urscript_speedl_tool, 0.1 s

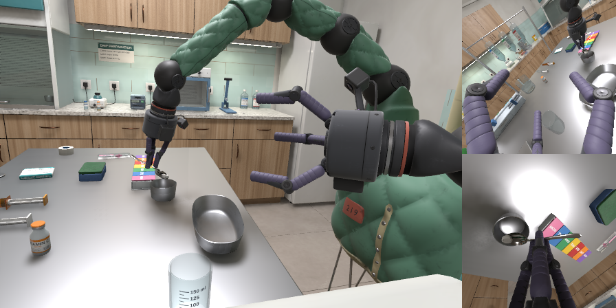R -204 253 752, -23 96 12, -97 -23 -2, 11. L 48 82 387, -89 7 44, 45 14 88, 102. Camera 343, 2 27 96, 100 -6 0

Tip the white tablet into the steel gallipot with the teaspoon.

speedl(in_tool([0.027, -0.042, 0.027, -0.22, -0.16, -0.01]), a=5) # right
rq_move(240) # right
speedl(in_tool([0.000, 0.000, 0.000, 0.00, 0.00, 0.00]), a=5) # left
rq_move(0) # left
